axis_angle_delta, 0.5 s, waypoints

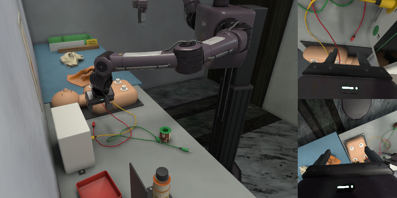R 400 -191 1216, 0 0 -100, 0 100 0, 110. L 651 166 920, 15 -48 -86, 95 31 -1, 62. Base. Camera 581 1054 1448, -15 -86 -49, -98 17 1

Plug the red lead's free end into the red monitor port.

right position: 0.0 0.0 0.0; rotation: 0.97 0.26 0.04 0.1
left position: 1.5 -1.9 -8.3; rotation: 0.22 0.02 -0.98 1.7
